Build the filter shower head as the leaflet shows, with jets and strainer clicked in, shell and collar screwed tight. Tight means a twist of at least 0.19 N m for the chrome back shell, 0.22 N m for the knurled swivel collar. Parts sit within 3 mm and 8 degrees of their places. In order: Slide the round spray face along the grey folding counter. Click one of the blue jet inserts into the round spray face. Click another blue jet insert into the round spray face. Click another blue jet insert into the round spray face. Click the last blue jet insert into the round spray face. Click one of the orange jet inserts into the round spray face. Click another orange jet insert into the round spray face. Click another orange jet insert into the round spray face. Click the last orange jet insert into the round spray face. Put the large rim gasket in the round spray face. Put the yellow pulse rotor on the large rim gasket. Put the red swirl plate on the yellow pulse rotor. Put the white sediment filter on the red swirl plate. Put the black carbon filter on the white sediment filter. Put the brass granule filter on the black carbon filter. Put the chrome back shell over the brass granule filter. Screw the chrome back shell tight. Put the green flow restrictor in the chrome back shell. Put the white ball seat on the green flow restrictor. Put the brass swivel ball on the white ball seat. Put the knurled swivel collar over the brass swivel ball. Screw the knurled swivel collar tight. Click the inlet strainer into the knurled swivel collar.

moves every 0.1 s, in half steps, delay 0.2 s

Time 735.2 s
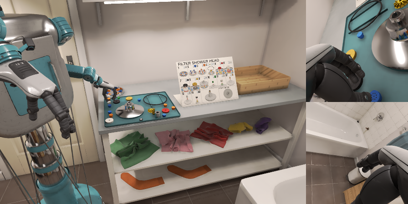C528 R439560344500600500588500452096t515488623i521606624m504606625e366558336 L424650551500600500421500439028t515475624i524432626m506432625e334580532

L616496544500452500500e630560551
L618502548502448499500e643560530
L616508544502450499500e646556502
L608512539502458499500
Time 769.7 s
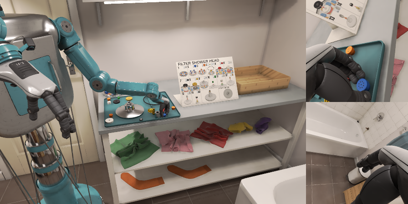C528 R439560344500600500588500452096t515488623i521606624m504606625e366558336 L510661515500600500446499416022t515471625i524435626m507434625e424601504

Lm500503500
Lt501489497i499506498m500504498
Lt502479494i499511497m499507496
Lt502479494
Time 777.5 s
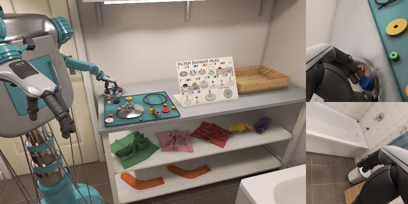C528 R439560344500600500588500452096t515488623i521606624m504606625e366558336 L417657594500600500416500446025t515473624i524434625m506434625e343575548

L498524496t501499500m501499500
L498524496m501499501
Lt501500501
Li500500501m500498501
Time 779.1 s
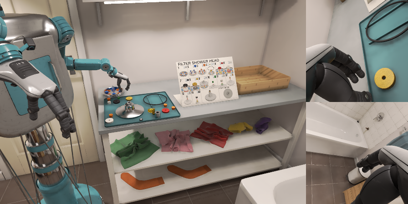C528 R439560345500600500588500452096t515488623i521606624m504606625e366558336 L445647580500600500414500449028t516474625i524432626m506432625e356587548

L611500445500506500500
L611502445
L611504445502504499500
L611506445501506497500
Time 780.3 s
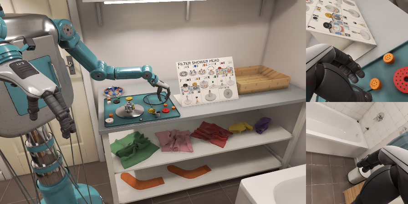C528 R439560344500600500588500452096t515488623i521606624m504606625e366558336 L512652547499600500410499457028t516474625i524432626m506432625e418596535

hold
hold
hold
L500502500
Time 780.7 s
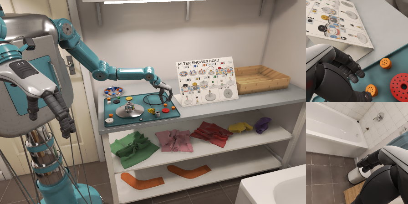C528 R439560345500600500588500452096t515488623i521606624m504606625e366558336 L514653546500600500410500457028t516474625i524432626m506432625e420596533

L498502501
L498502501
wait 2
L500514500
L500526500
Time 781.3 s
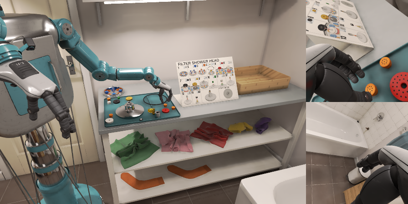C528 R439560345500600500588500452096t515488623i521606624m504606625e366558336 L514654546500600500410500457028t516474625i524432626m506432625e419596533

L499530498
L497526499
L500520500
L500514500
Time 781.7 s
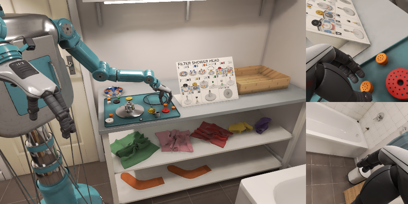C528 R439560345500600500588500452096t515488623i521606624m504606625e366558336 L514658546500600500410500457028t516474625i524432626m506432625e420596532

hold
L500502500
hold
Lt499494499i500507499m500504500
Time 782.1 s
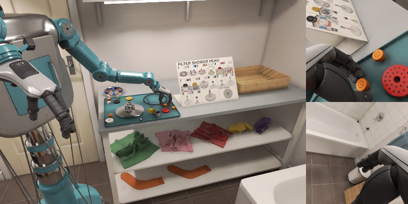C528 R439560344500600500588500452096t515488623i521606624m504606625e366558336 L514661546500600500410500457028t516474625i524432626m506432625e421596531

hold
Lt499494500i500506500m500504501
Lt500501500i500499500m500504500
Li500499500m500505500
Lm500506500
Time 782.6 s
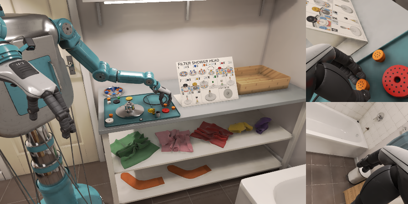C528 R439560344500600500588500452096t515488623i521606624m504606625e366558336 L514661546500600500410500457019t515470624i524437625m506435625e421596531

Lt500495499i500502499m500501499
Lt501488497i499505499m500502498
Lt501485496i499506498m500503497
Li499506499m499505498
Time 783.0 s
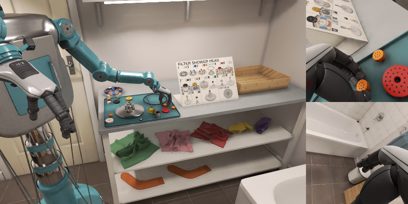C528 R439560345500600500588500452096t515488623i521606624m504606625e366558336 L514661546500600500410500457018t515471624i524437625m507439625e421596531

Lt501486496i499508498m499507497
Lt501484495i499509497m499508497
Lm500508497
hold
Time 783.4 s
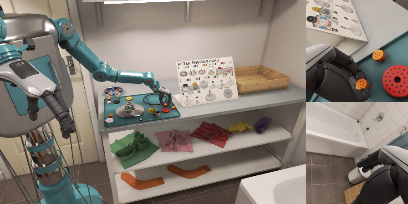C528 R439560345500600500588500452096t515488623i521606624m504606625e366558336 L514661546500600500410500457015t515468624i524438625m506438625e421596531

Lt502484495
L500496500
L498470501
L492444506
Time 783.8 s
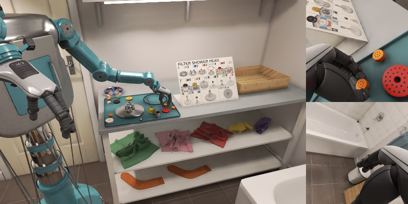C528 R439560345500600500588500452096t515488623i521606624m504606625e366558336 L514661546500600500410500457014t515468624i524438625m506439625e421596531

L463432525500498500500
L430434545t502481494i498510497m500509497
L408442559500496500500t502478493i498511497m499510496
L400454565500496500500t503476491i498512496m499511495
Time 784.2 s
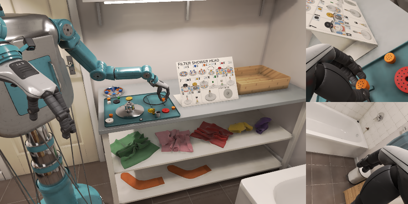C528 R439560344500600500588500452096t515488623i521606624m504606625e366558336 L510651548500600500410500456014t515468624i524439625m506439625e416597535

L397464568501496502500
L395470569499494503500i497513495
L393474570498494501500
L393476570500494500500
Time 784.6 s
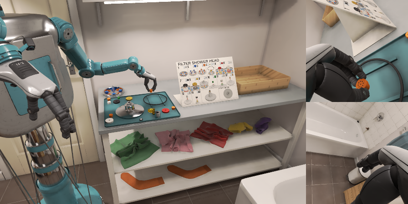C528 R439560344500600500588500452096t515488623i521606624m504606625e366558336 L487640563501600501412501453013t515467624i525438625m506439625e395596546

L393480570501494502500
L393484570501492502500
L393488570501492502500
L393492570500494500500
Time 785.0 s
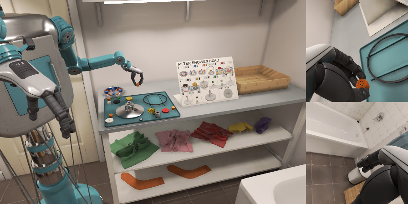C528 R439560345500600500588500452096t515488623i521606624m504606625e366558336 L468635576501600500413501450013t515467624i523438625m506439625e375592551

L391498571500494500500t502480493i498512496m500509496
L391502571500492500500t501484495i499510497m500508497
L393510570t502481493i499511496m500509496
L395518569499494503500t502478492i498513496m500510496
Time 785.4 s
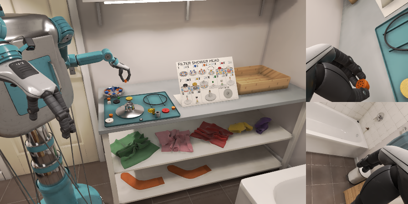C528 R439560345500600500588500452096t515488623i521606624m504606625e366558336 L442634593501600500416501445014t515467624i523438625m506439625e357585550

L397530568499494503500t502477491i497513495m500511495
L400542565500494500500
L412562557502494499500i498513495
L429578547
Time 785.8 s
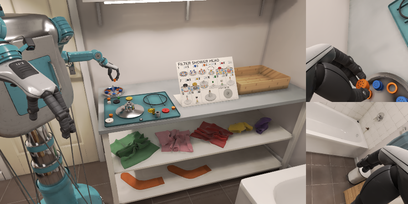C528 R439560344500600500588500452096t515488623i521606624m504606625e366558336 L422637606500600500418500442014t515467624i524438625m506439625e346578549

L458578528500498500500
L480564513501498502500
L495536502
Lt502480493i498511496m499509496
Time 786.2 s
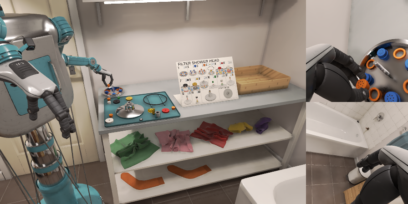C528 R439560345500600500588500452096t515488623i521606624m504606625e366558336 L407654616501600500420500440013t514467624i524439625m507439625e347579549

Lt502483494i498510496m499508496
L500500500t502485495i498509497m500507497
Lm500507497
L498506501
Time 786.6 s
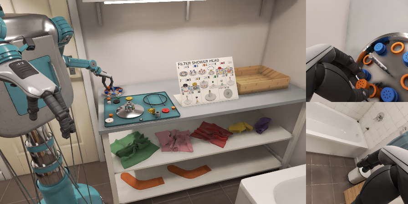C528 R439560344500600500588500452096t515488623i521606624m504606625e366558336 L407656616500600500421500439014t514468624i524439625m506439625e349581549

L496516502499500498500
L496522502
L500518500
L500514500
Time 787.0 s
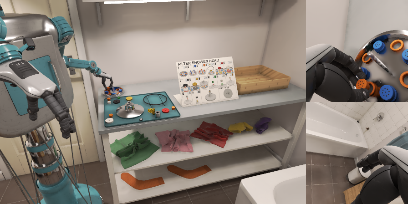C528 R439560344500600500588500452096t515488623i521606624m504606625e366558336 L406659616500600500421500439014t515468624i524438625m506439625e349581549

L498514501t502483494i498510496
L500516500t502480493i498511496m500508496
L499520498t502477492i498512496m500509496
L497520499t503476491i498513496m499509496
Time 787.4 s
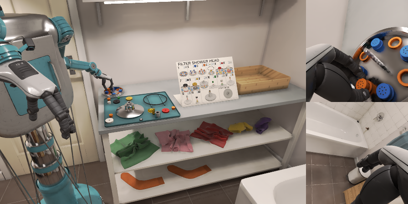C528 R439560344500600500588500452096t515488623i521606624m504606625e366558336 L406661616501600500421501439014t515468624i524439625m506440624e351583549

L497520499m499509497
L497520497
Lt503475490i497510496m500509497
hold
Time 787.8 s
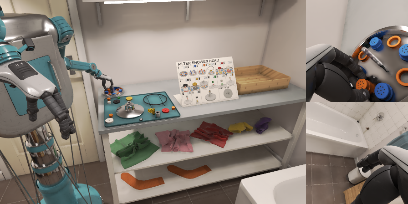C528 R439560344500600500588500452096t515488623i521606624m504606625e366558336 L406662616501600501420501439014t515469624i524440625m506441623e352583548

hold
hold
L497508499
L500500500t502481494i499508498m499507498
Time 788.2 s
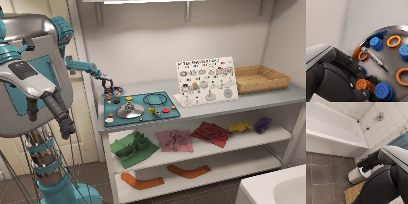C528 R439560344500600500588500452096t515488623i521606624m504606625e366558336 L406662616501600501420502439014t515469624i523439625m506441623e352583548

Lt501494498i500503499m500503499
L500500500t500501500i500500499m500500499
Lt500501500i499499500m500499500
Lt500502500i499498500m500498500
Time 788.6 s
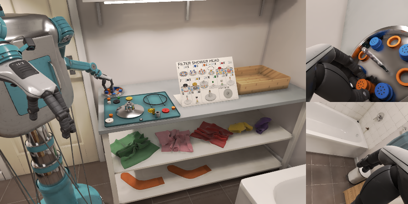C528 R439560344500600500588500452096t515488623i521606624m504606625e366558336 L406662616500600500420501439015t515470624i524439625m506440623e351583548

Lt500502500m500498500
Li500499500
Li500499500
L501498502m501499500
L501488502
L500478500
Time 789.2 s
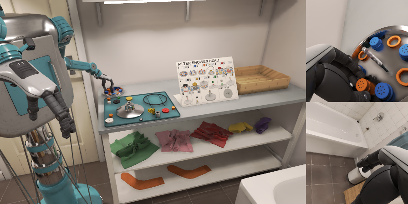C528 R439560345500600500588500452096t515488623i521606624m504606625e366558336 L406662616500600500421500439021t514473624i523436625m506438623e351583549

L490476493m500499501
L483478488i500499500m499498501
L483490488i500498500m499497501
L488502492m500497501
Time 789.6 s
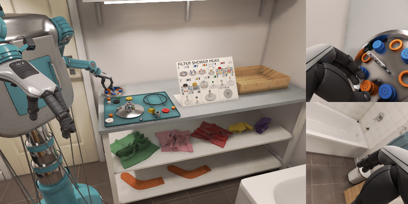C528 R439560345500600500588500452096t515488623i521606624m504606625e366558336 L405658615500600500421500439022t514473624i523435625m507437624e349581548

L493514494m500498501
L498520496
L499522498
L498524496
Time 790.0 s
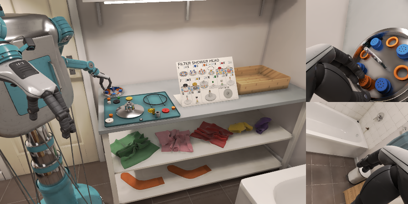C528 R439560345500600500588500452096t515488623i521606624m504606625e366558336 L403659613500600500421500439024t514473624i523434625m506434625e346581546

L498524496498500501500t501500501m500499501
Li501500501
Lm500499501
Lm500498501
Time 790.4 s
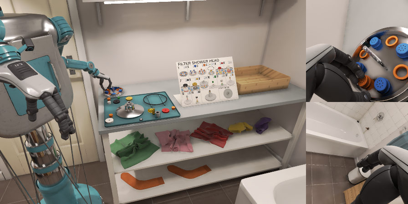C528 R439560344500600500588500452096t515488623i521606624m504606625e366558336 L403659614501600500421501439024t515473624i523433625m506434625e347581547

hold
hold
L499496494
L500468489500502500500t500502501i500498500m500497501
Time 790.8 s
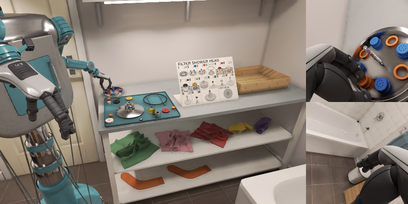C528 R439560344500600500588500452096t515488623i521606624m504606625e366558336 L403659614500600500421500439025t515473624i524433626m506433625e347581547

L509442467502516499500t500502500m500498500
L521436434502532499500m500499500
L529462404499552498500
L535492388497568499500m500501500
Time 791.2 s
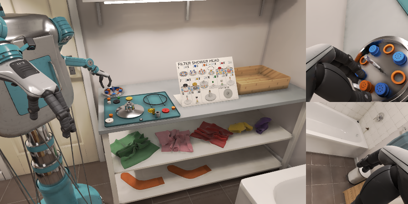C528 R439560345500600500588500452096t515488623i521606624m504606625e366558336 L404653611500600500418500443028t515474625i524432626m506431626e342578546

L535512383498574501500
L531520389500568500500
L526524412497548499500
L520526436497526499500
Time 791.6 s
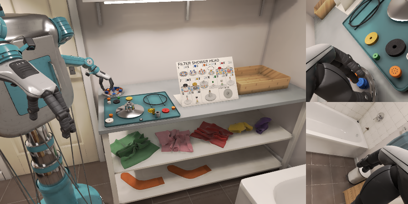C528 R439560345500600500588500452096t515488623i521606624m504606625e366558336 L411649586500600500401500489028t515475625i524432626m506432626e337574543

L512518468
L504506489
hold
hold
